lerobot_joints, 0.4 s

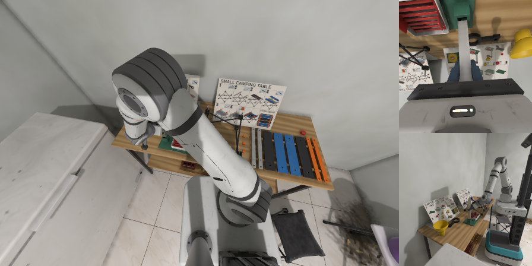R joints -61 36 116 -81 46 142, 452 379 180, 73 -16 -67, 21 98 0, 25. Torso joints 511. Base. Camera -5 151 790, 55 1 -83, 1 -100 0
{"j1.pos": -60.9, "j2.pos": 36.5, "j3.pos": 115.9, "j4.pos": -80.6, "j5.pos": 46.2, "j6.pos": 142.1, "grip.pos": 22, "t1.pos": 510.8, "forward.pos": 0.0, "left.pos": 0.0, "turn_left.pos": 0.0}

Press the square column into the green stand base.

{"j1.pos": -61.0, "j2.pos": 37.8, "j3.pos": 116.0, "j4.pos": -81.9, "j5.pos": 46.1, "j6.pos": 144.0, "grip.pos": 0, "t1.pos": 510.8, "forward.pos": 0.1, "left.pos": 0.0, "turn_left.pos": 0.0}
